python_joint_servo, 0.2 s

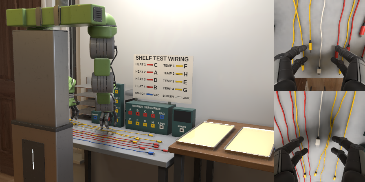R joints -31 5 29 72 129 135 158, 460 22 855, -1 -2 -100, 100 4 -1, 76, tips 18 -50 147, 18 41 144, -18 41 144, -18 -41 144. L joints 22 -1 36 68 133 130 108, 483 360 850, 1 -1 -100, -100 5 -1, 76, tips 18 50 147, 18 -42 144, -18 -42 144, -18 42 144. Torso joints 762. Base. Camera -1099 -1027 1351, 87 47 -14, 48 -88 1
right.servo_j([-0.535, 0.080, 0.509, 1.252, 2.243, 2.359, 2.749])
right.gripper.move(0.076)
right.move_thumb(0.018, -0.050, 0.147)
right.move_index(0.018, 0.041, 0.144)
right.move_middle(-0.018, 0.041, 0.144)
right.move_ring(-0.018, -0.041, 0.144)
left.servo_j([0.388, -0.012, 0.637, 1.189, 2.328, 2.271, 1.887])
left.gripper.move(0.076)
left.move_thumb(0.018, 0.050, 0.147)
left.move_index(0.018, -0.042, 0.144)
left.move_middle(-0.018, -0.042, 0.144)
left.move_ring(-0.018, 0.042, 0.144)
torso.move(0.762)
base.move(0.000, 0.000, 0.000)

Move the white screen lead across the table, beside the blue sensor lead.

right.servo_j([-0.610, 0.176, 0.383, 1.218, 2.355, 2.213, 2.994])
right.gripper.move(0.057)
right.move_thumb(0.018, -0.041, 0.144)
right.move_index(0.018, 0.029, 0.131)
right.move_middle(-0.018, 0.029, 0.131)
right.move_ring(-0.018, -0.029, 0.131)
left.servo_j([0.435, 0.027, 0.580, 1.161, 2.375, 2.185, 1.889])
left.gripper.move(0.059)
left.move_thumb(0.018, 0.042, 0.144)
left.move_index(0.018, -0.030, 0.131)
left.move_middle(-0.018, -0.030, 0.131)
left.move_ring(-0.018, 0.030, 0.131)
